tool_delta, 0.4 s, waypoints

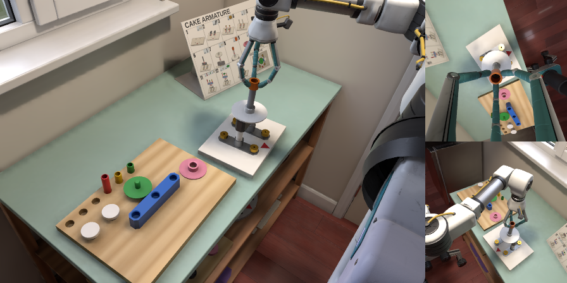R 163 579 880, 0 100 0, -1 0 -100, 26, tips 0 -20 198, 16 10 198, -17 9 198. Base. Camera 830, 5 69 73, 100 -7 0

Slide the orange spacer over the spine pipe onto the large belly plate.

R500500550500500500485t500507498i489492496m512494496
